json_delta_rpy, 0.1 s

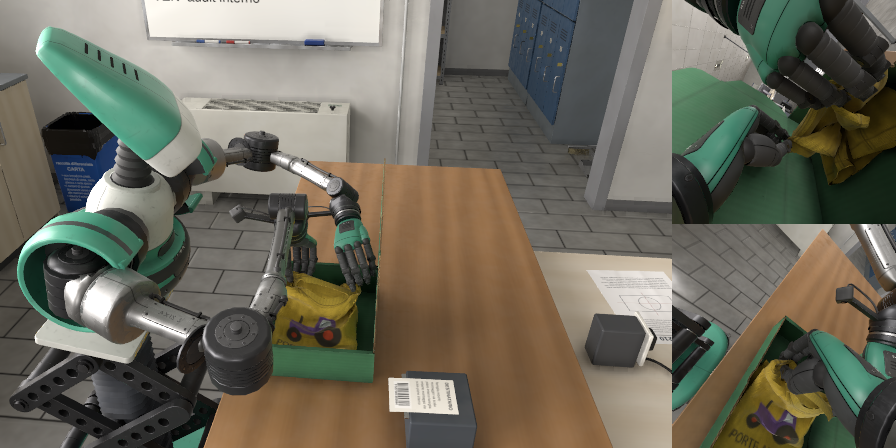R 348 64 908, -1 -20 -98, 1 98 -20, 0, tips 12 51 118, 21 60 126, 4 60 126, -13 53 122, -28 54 109. L 490 66 909, 31 -44 -85, 5 90 -44, 0, tips 19 -51 121, 20 -61 128, 4 -45 122, -12 -47 122, -28 -49 109. Base. Camera 523 -896 1597, -7 87 -49, 100 8 1

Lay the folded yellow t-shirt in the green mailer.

{"right": {"position": {"x": -0.1, "y": 2.8, "z": -3.2}, "rotation": {"roll": -0.5, "pitch": 0.3, "yaw": 0.0}}, "left": {"position": {"x": 0.6, "y": 3.3, "z": -2.9}, "thumb": {"thumb_x": -0.5, "thumb_y": -0.1, "thumb_z": -1.1}}}
